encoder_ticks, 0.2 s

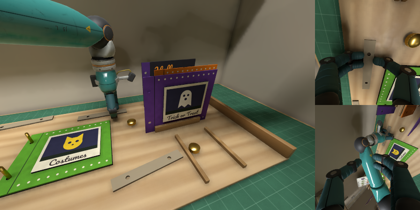R joints 87 62 -48 130 -114 77 71, 471 -55 322, 62 40 -68, -69 -14 -71, 26, tips 0 -22 145, 12 21 146, -12 21 146. L joints 87 9 -65 34 -108 82 -137, 581 -5 7, 0 0 -100, -100 -3 0, 17, tips 0 20 129, 12 -15 130, -12 -15 130. Torso joints 471. Base. Head -19 30. Camera 193 -29 246, 82 -28 -50, -32 -95 0
3042,2748,1503,3526,747,2920,2857,26,0,-22,145,12,21,146,-12,21,146,3035,2147,1313,2438,822,2981,491,17,0,20,129,12,-15,130,-12,-15,130,471,0,0,2048,1837,2390

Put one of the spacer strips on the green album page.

3043,2748,1503,3526,747,2921,2857,26,0,-22,145,12,21,146,-12,20,146,3038,2156,1314,2454,824,2989,500,1,0,17,128,12,-13,130,-12,-12,130,471,0,0,2048,1837,2390
